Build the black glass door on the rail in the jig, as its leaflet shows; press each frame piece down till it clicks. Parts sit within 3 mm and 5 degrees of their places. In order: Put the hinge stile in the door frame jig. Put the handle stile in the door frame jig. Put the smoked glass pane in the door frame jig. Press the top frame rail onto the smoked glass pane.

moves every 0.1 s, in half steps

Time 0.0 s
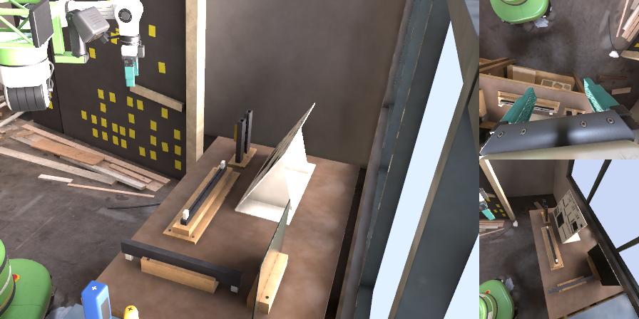C531 R412658642500600500494500600094e331612656

hold
B499503497
B497511491
B494520484
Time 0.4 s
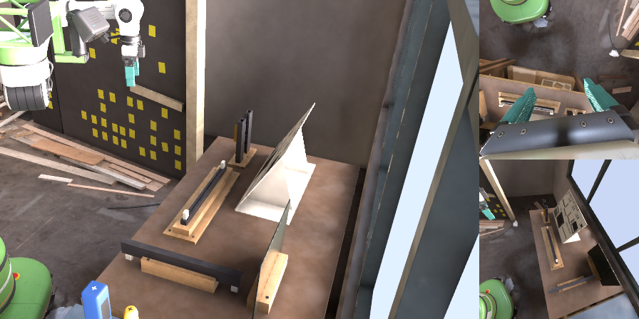C531 R412658643500600500496500600094e332612657

B492528477
B491533472
B490535470
B490533471
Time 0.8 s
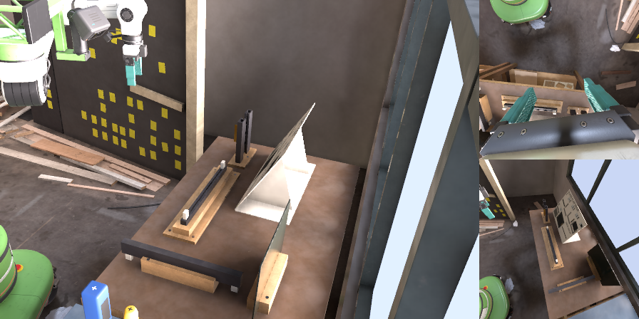C531 R414658645500600500505500600094e335612665

B492529475
B494522481
B496513489
B500505497
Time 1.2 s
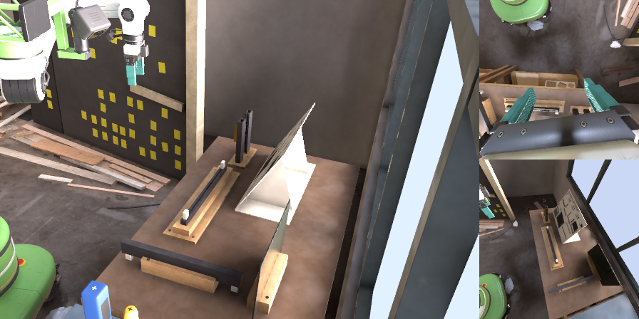C531 R415658645500600500509500600094e337612671

B506502500
B512502500
B518502500
B523503500
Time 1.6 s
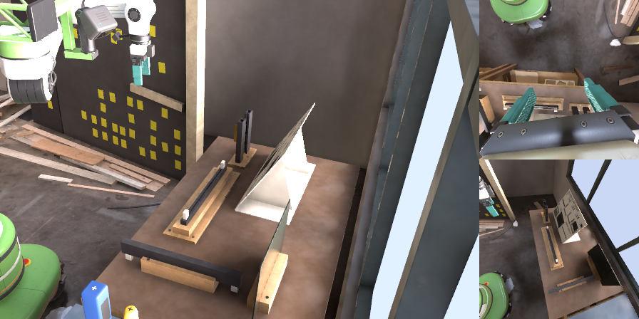C531 R421658646500600500510500600094e342612671

B528504500
B533505500
B537506500
R500500500 B540506500
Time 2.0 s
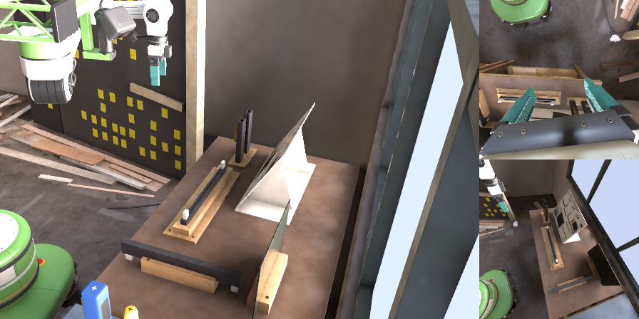C531 R437658647500600500510500600094e357612672

B541507500
B541507500
B541507500
B540506500
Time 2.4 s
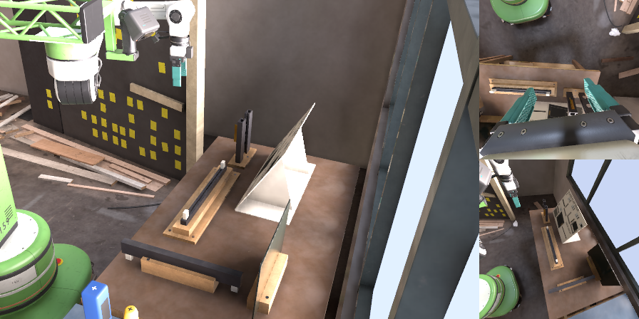C531 R456658648500600500510500600094e376612673

B537506500
B534506500
B530505500
B525504500
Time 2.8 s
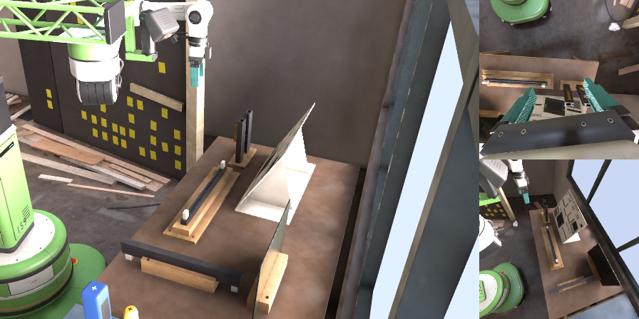C531 R470658649500600500510500600094e391612674

B519503500
B513502500
B507501500
hold
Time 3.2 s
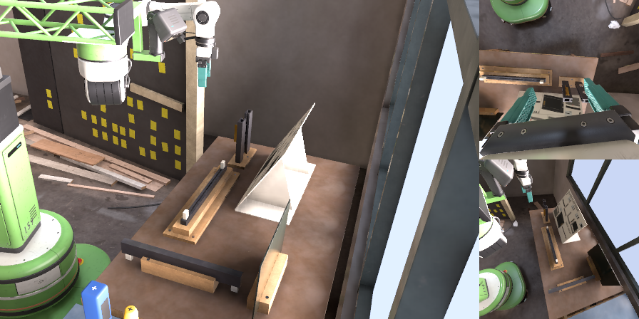C531 R475658649500600500510500600094e397612675

hold
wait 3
R500500500
Re499496502
Re499492502
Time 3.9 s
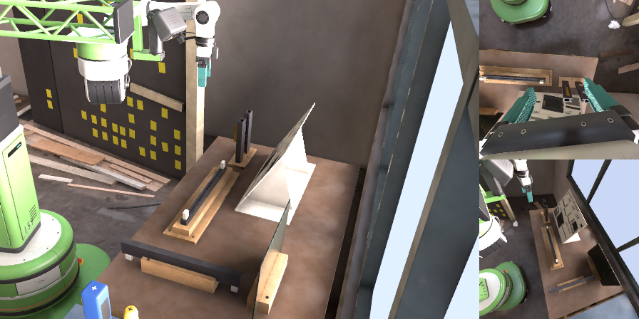C531 R475658649500600500510500600094e397612675

Re500490504
R500502500e500490504
Re500488504
Re500488504
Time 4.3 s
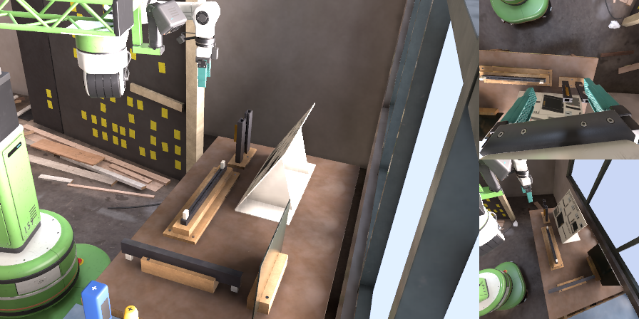C531 R475658649500600500510500600094e397609676

Re500484504
Re500482504
Re500482506
Re500482506
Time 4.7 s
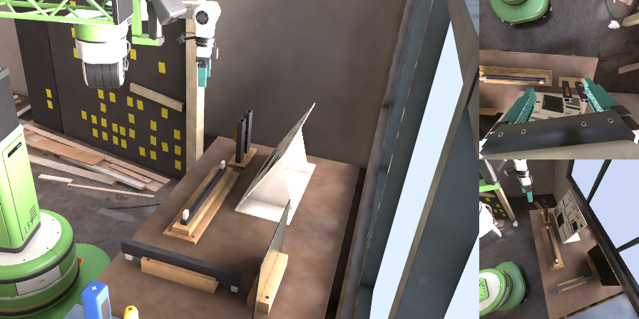C531 R475658649500600500510500600094e397606677

Re500480504
Re500482504
Re500482504
Re500482504
